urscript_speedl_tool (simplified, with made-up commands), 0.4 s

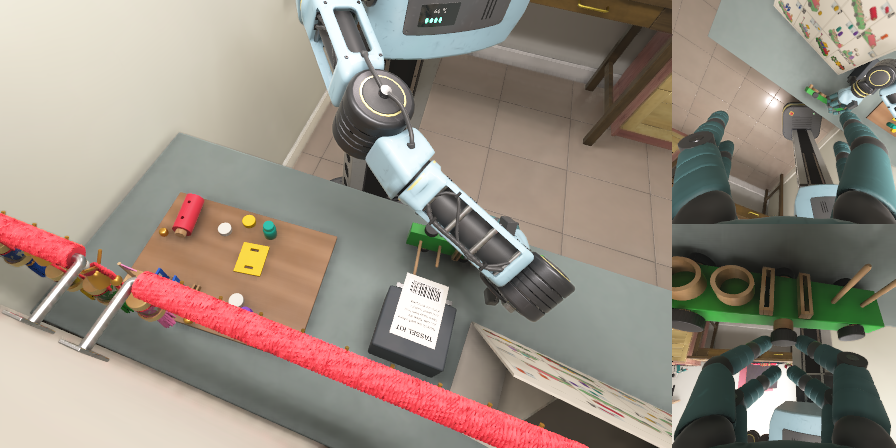R 281 579 336, 8 65 76, -100 1 9, 22, tips 18 -20 131, 19 19 131, -19 11 129, -19 -11 129. L 523 202 285, 0 100 0, -97 0 -24, 112, tips 19 66 131, 19 -66 131, -19 -66 131, -19 66 131. Base. Camera 1463, 2 86 51, 100 -3 0

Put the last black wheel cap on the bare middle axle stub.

right: speedl(in_tool([0.017, -0.001, 0.017, 0.00, 0.00, 0.00]), a=5)
right: rq_move(238)
right: set_thumb([0.000, 0.000, 0.000])
right: set_index([0.000, 0.000, 0.000])
right: set_middle([0.000, 0.000, 0.000])
right: set_ring([0.000, 0.000, 0.000])
left: speedl(in_tool([0.000, 0.000, 0.000, 0.00, 0.00, 0.00]), a=5)
left: rq_move(0)
left: set_thumb([0.000, 0.000, 0.000])
left: set_index([0.000, 0.000, 0.000])
left: set_middle([0.000, 0.000, 0.000])
left: set_ring([0.000, 0.000, 0.000])
set_base([0.000, 0.000, 0.000])
